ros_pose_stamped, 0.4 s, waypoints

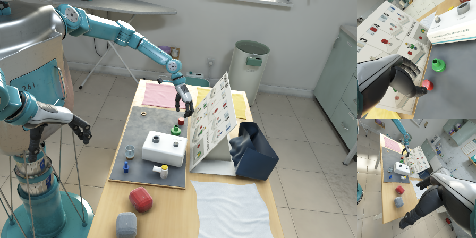R 426 -250 407, 0 0 -100, 44 90 0, 96, tips 15 -12 123, 21 106 124, 4 106 125. L 488 476 83, -1 -1 -100, -91 41 1, 42, tips 16 -18 125, 24 -76 125, 6 -75 126. Camera 818 -625 871, -24 77 -59, 92 37 10
right_pose: {position: {x: 0.4263, y: -0.2498, z: 0.4070}, orientation: {x: 0.226, y: 0.974, z: 0.002, w: 0.001}}
right_gripper: {position: 0.0960}
right_thumb: {thumb_x: 0.0150, thumb_y: -0.0120, thumb_z: 0.1231}
right_index: {index_x: 0.0212, index_y: 0.1057, index_z: 0.1242}
right_middle: {middle_x: 0.0041, middle_y: 0.1063, middle_z: 0.1253}
left_pose: {position: {x: 0.4882, y: 0.4762, z: 0.0826}, orientation: {x: 0.544, y: -0.839, z: 0.000, w: 0.006}}
left_gripper: {position: 0.0419}
left_thumb: {thumb_x: 0.0156, thumb_y: -0.0185, thumb_z: 0.1249}
left_index: {index_x: 0.0240, index_y: -0.0755, index_z: 0.1254}
left_middle: {middle_x: 0.0061, middle_y: -0.0753, middle_z: 0.1257}

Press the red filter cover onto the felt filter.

right_pose: {position: {x: 0.4263, y: -0.2499, z: 0.4071}, orientation: {x: 0.226, y: 0.974, z: 0.002, w: 0.001}}
left_pose: {position: {x: 0.4882, y: 0.4764, z: 0.0786}, orientation: {x: 0.544, y: -0.839, z: -0.001, w: 0.003}}
left_gripper: {position: 0.0417}
left_thumb: {thumb_x: 0.0157, thumb_y: -0.0182, thumb_z: 0.1249}
left_index: {index_x: 0.0239, index_y: -0.0758, index_z: 0.1253}
